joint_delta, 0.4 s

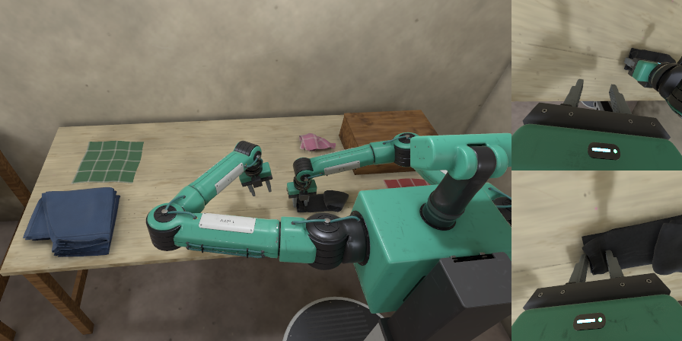R joints 78 -9 -105 77 -100 79 -92, 484 173 14, 0 -7 -100, 1 -100 7, 36. L joints 78 79 -85 122 -85 75 -137, 452 347 159, 0 -26 -97, 2 -96 26, 51. Torso joints 632. Base. Camera -359 505 1169, 67 -11 -74, -13 -99 3

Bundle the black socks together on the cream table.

R499510494510495497503485 L501499500499501501500500 B500500500
